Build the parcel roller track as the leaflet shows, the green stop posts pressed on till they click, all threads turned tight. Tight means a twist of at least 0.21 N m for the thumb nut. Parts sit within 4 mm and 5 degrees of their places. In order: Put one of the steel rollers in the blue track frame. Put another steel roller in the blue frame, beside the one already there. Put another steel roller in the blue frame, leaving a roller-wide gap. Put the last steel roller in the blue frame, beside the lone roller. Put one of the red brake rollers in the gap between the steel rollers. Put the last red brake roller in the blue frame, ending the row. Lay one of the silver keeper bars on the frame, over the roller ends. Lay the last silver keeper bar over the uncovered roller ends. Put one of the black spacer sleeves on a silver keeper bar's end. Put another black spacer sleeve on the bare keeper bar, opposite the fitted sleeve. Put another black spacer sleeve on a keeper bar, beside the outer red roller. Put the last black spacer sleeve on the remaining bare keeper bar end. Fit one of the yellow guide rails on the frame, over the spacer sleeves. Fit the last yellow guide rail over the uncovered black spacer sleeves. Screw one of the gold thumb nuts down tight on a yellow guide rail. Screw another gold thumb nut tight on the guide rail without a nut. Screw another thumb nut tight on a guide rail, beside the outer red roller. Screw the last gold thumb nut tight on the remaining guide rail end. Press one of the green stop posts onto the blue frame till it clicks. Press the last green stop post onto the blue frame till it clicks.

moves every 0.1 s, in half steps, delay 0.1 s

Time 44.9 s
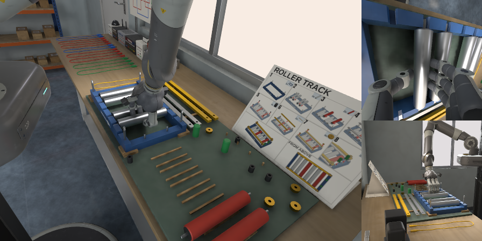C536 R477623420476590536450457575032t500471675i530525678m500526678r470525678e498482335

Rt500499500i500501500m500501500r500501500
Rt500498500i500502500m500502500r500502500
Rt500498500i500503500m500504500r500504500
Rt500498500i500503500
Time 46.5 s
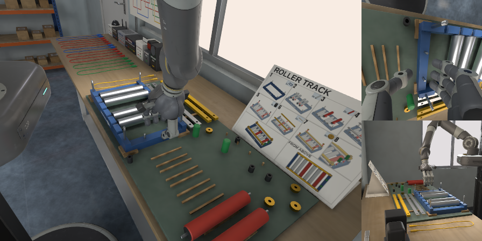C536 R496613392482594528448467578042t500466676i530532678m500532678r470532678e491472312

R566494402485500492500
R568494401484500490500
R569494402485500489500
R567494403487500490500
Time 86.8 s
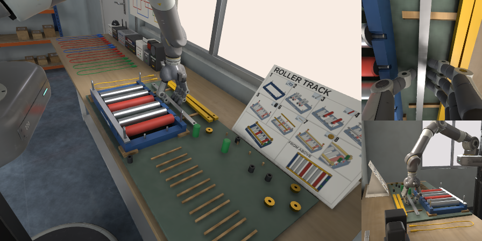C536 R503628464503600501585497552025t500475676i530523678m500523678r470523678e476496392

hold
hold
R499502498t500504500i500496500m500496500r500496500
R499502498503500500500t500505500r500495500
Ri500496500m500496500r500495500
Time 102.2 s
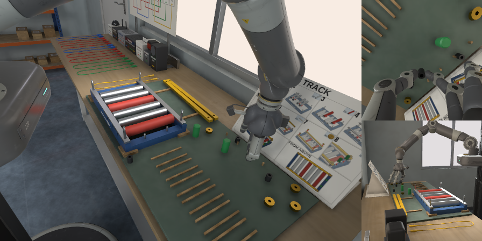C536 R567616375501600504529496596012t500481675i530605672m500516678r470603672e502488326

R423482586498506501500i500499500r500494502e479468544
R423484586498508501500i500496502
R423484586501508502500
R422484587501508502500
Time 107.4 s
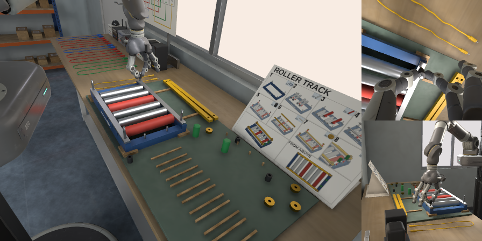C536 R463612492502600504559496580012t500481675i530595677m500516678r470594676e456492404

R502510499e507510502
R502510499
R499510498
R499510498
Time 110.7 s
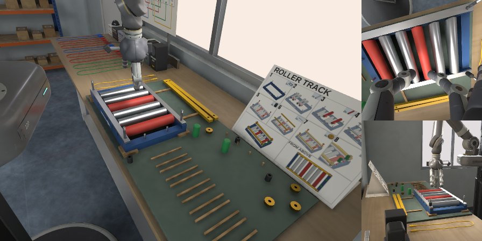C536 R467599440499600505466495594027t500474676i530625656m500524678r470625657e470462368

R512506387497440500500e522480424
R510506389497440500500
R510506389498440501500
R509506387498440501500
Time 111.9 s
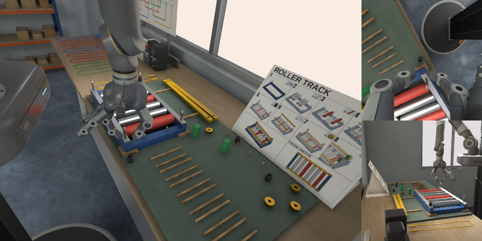C536 R473608371497600500400497495027t500474676i530625657m500524678r470625657e473452323

R502538496
R498518501
hold
R500500500500500500500
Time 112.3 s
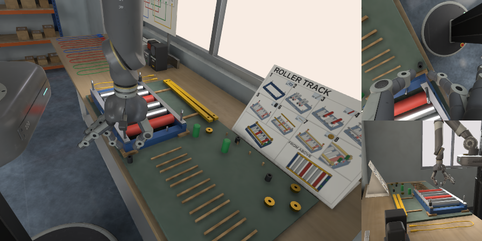C536 R473615370496600500400496494027t500474676i530625657m500524678r470625657e479458326

hold
R500500500
R500504500
R500522500
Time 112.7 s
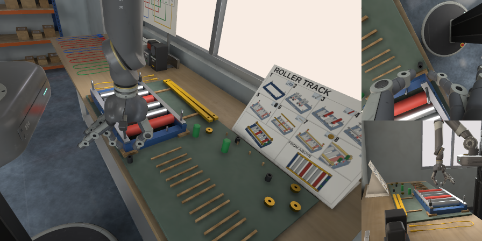C536 R473615370496600500400496494027t500474676i530625657m500524678r470625657e480458326

R503540500
R504546502
R501542502
R499532498
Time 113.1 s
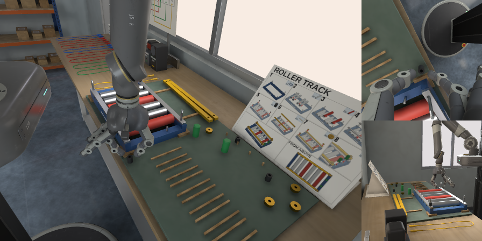C536 R474624370496600499400496494027t500474676i530625657m500524678r470625657e485463331

R500522500
R500510500
R500502500
R500500500
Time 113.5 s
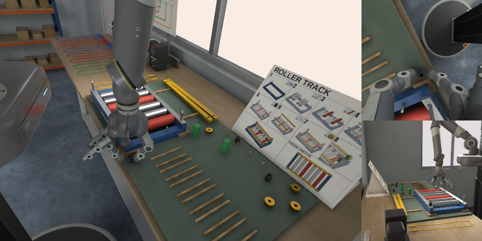C536 R473628370496600500400496494027t500474676i530625657m500524678r470625657e488468335

hold
Rt500504500m500496500
hold
R500502500t500504500m500496500
Rt500504500m500496500
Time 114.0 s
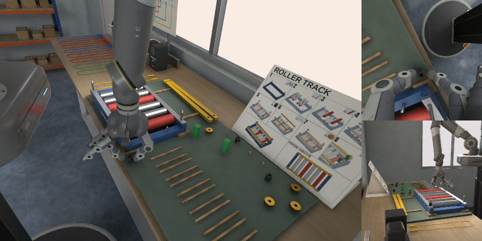C536 R473628370496600500400496494022t500476676i530625657m500522678r470625657e488468335

Rt500504500m500496500
Rt500504500m500496500
Rt500504500m500496500
Rt500502500i500499501m500496499
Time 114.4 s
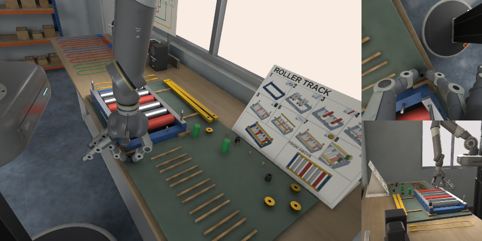C536 R474628370496600500400496494015t500480676i530625657m500518678r470625657e489468335

Rt500505498i500495505m500490496r500497503
Rt500509496i500493506m500484493r500493506
Rt500510496i500492506m500484493r500491508
R500496500t500511496i500491507m500483494r500492506
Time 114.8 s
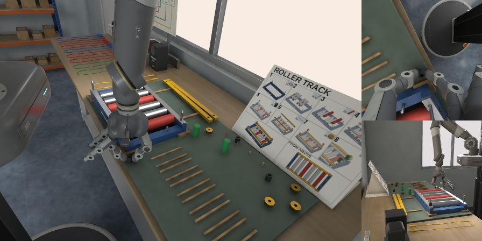C536 R474628370496600500400496494012t500481676i530620661m500516677r470622660e489468335

R500482500i500494504r500492506
R500462500i500497502r500494505
R500436500m500483493
R499416498
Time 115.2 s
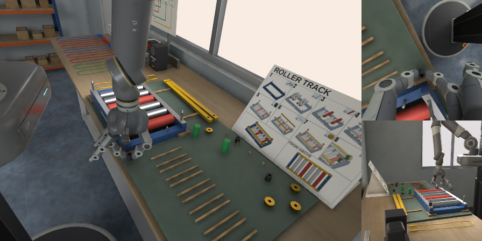C536 R474624371497600500400497494011t500482675i530606671m500516678r470609670e485464333

R497402503500498500500i500502498r500498501e430434433
R493400511500496500500r500496502e427442436
R479416534501496502500r500495503
R461438559500496503500r500495503
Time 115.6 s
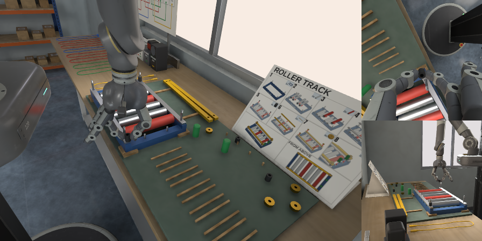C536 R473603371498600500400498492011t500482675i530603673m500516678r470606671e469449321

R449460582500496503500
R441474597501496502500
R436480601501494502500
R436482601500494500500
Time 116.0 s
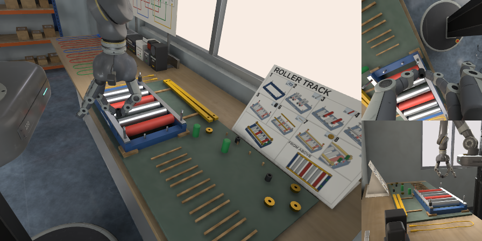C536 R462593388497600500401497490011t500482675i530602674m500516678r470602674e464446327

R436482601500496500500
R436482601501496502500
R438480600501494502500
R438480597501494502500
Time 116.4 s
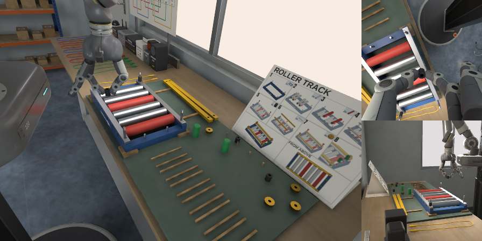C536 R448589411497600499401497486011t500482675i530602674m500516678r470602674e465449344

R437482598501496502500
R438482600501496502500
R438480600501494502500
R438482597
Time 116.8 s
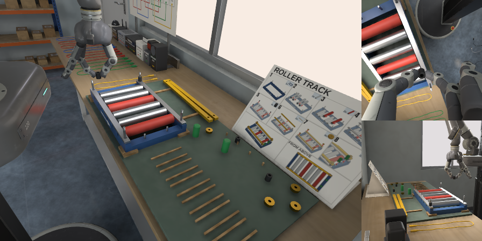C536 R434585433497600499402496482011t500482675i530602674m500516678r470602674e464454361

R438484597502496499500e481536576
R441492592502494499500
R454516573
R467542551503498500500
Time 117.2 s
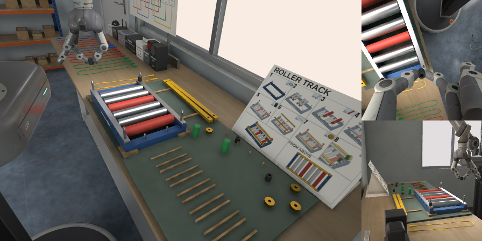C536 R422581452497600498402496479011t500482675i530602674m500516678r470602674e460462378

R485570526503498500500
R496582508
R500570500
R502546496
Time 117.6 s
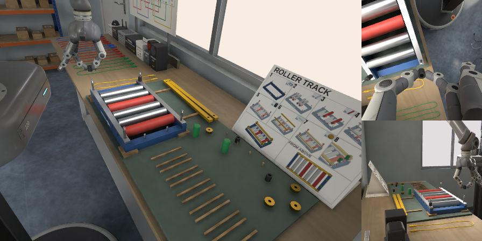C536 R416595462497600498403496477011t500482675i530602674m500516678r470602674e458472390

R500522494
hold
R502500499
hold
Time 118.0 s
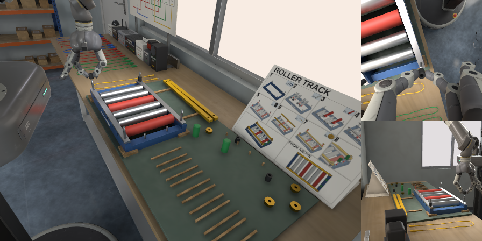C536 R416602461497600499403497477011t500482675i530602674m500516678r470602674e459475392

R500500500500498500500
hold
R500502500
R500504500500500503500
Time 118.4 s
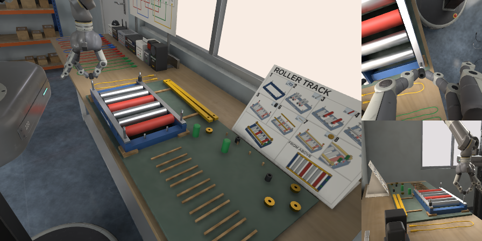C536 R416602461497600499403497476011t500482675i530602674m500516678r470602674e459475392

R500504500498502504500
R500504500
R500506500498500501500
R500508500
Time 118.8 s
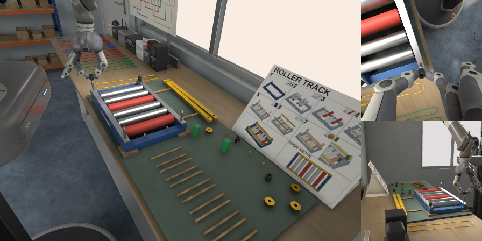C536 R416603461495600498403495477011t500482675i530602674m500516678r470602674e460477392

R500510500
R500512500
R500512500
R502510499
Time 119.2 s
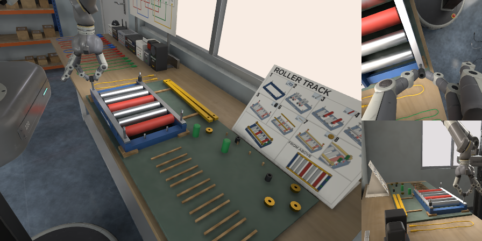C536 R416605461495600498403494477011t500482675i530602674m500516678r470602674e460478394

R502510499
R500512500
R500512500
R500510500
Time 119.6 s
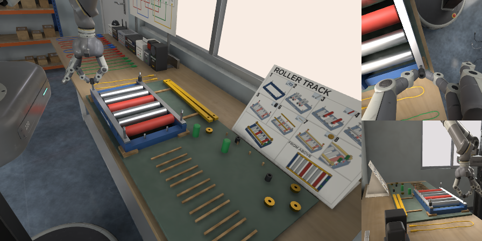C536 R416608461495600498403494477011t500482675i530602674m500516678r470602674e460480395

R499510498
R499510498
R500512500
R500512500
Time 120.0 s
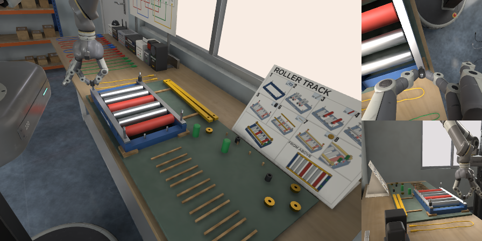C536 R416610461495600498403494477011t500482675i530602674m500516678r470602674e460481395

R500510500
R500510497
R500510497
R500510500
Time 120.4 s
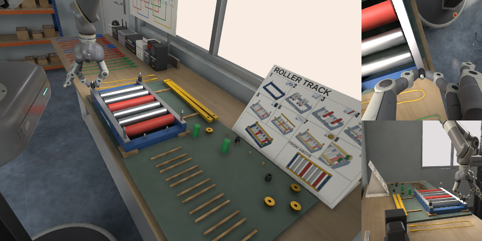C536 R416613461495600498403494477011t500482675i530602674m500516678r470602674e460482396

R500512500
R500512500
R500508500
hold
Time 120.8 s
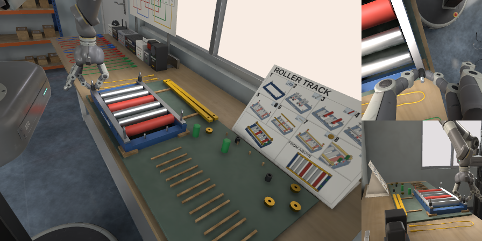C536 R416615461495600498403494477011t500482675i530602674m500516678r470602674e460484397

hold
Rt500507497i500504497m500488495r500499500
R502500499500502500500t500502499i500502499m500496499r500499500
Rt500499500i500501500m500501500r500501500
Rt500498500m500502500r500501500
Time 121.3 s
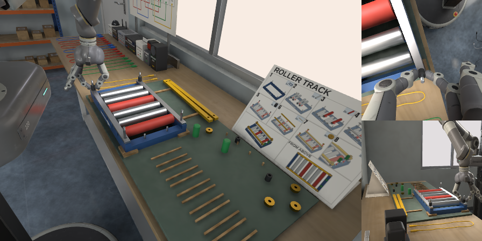C536 R416615461495600498403494478012t500481675i530601675m500517678r470600674e460484397

Rt500497500m500503500
Rt500495500i500502499m500504500r500501499
Rt500494500i500512492m500506500r500511493
Rr500517489
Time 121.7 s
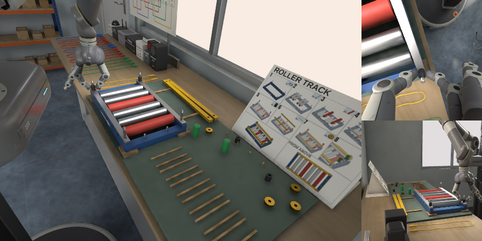C536 R416616461495600498403494478020t500477676i530604673m500521678r470602673e460484397

Ri500515489r500517488
R500496500i500510492r500512491
R500482500i500507495r500508493
R502464499i500505496e507484486
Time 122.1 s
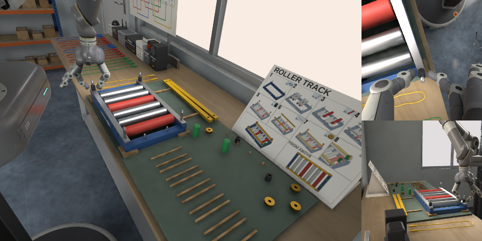C536 R416615461495600498403494478028t500474676i530616664m500524678r470621661e460484397

R509446492
R524440485500502500500i500506495
R554452467500506500500i500505496
R581470450498508501500
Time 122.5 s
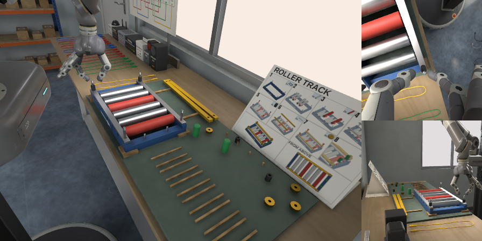C536 R419605460495600498403494478028t500473676i530621660m500525678r470624657e462477392

R597486441498512501500
R603498439500516500500
R603504439499516498500
R603504436499516498500
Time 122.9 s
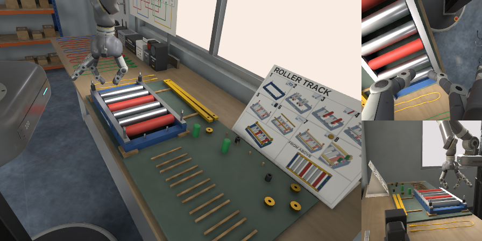C536 R442601446494600499401494489028t500473676i530624657m500525678r470624657e471470377

R603502436500516500500
R603502436500516500500
R604504438499516498500e531496434
R603504439499518498500
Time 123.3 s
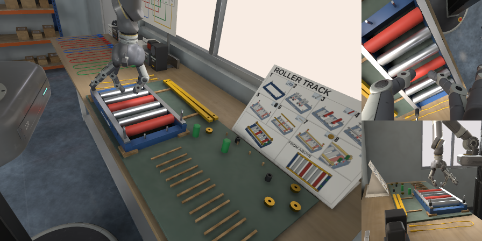C536 R462601434495600500400495499028t500473676i530624657m500525678r470624657e478466361

R603504439499518498500
R604502438499516498500
R602502437500516500500
R602504437500516500500
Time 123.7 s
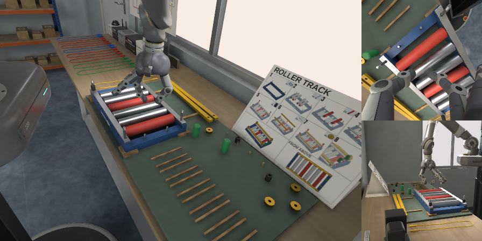C536 R488602418495600501401495514028t500473676i530624657m500525678r470624657e484466347

R604504438499516498500
R604504438499518498500
R603504439499518498500
R603502439499516498500
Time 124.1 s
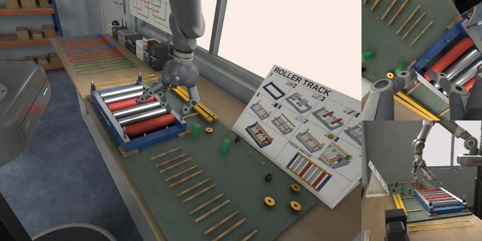C536 R511603404495600501404495527028t500473676i530624657m500525678r470624657e488468336

R603502439499516498500
R603504436500516497500
R604502438502516499500e522528458
R604502438500518500500e524534464
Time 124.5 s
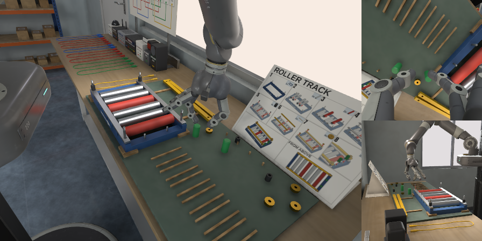C536 R534604390496600501408495538028t500473676i530624657m500525678r470624657e492472327

R604504438499518498500e522534473
R601504440500516497500
R601502440500516497500
R603504436499516498500
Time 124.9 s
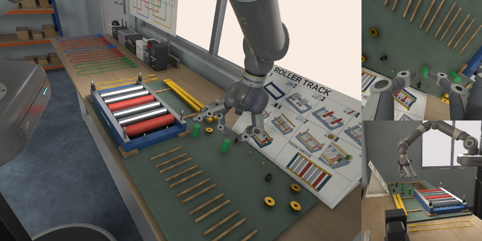C536 R557604377496600502414495550028t500473676i530624657m500525678r470624657e498480320

R604508438499514498500
R597512441500512497500
R578524452
R555536466497504497500
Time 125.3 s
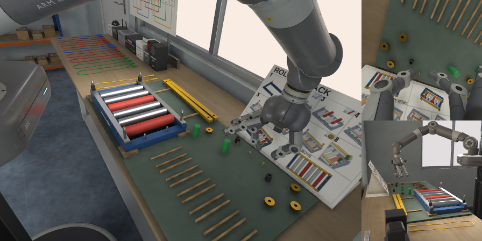C536 R579606363496600503419495558028t500473676i530624657m500525678r470624657e503492318

R530542485
R507538499
R498522501
hold
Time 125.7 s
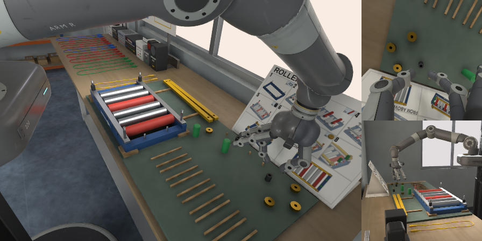C536 R584614360497600502420496559028t500473676i530624657m500525678r470624657e507501320

hold
R500502500
R500520500
R498540501
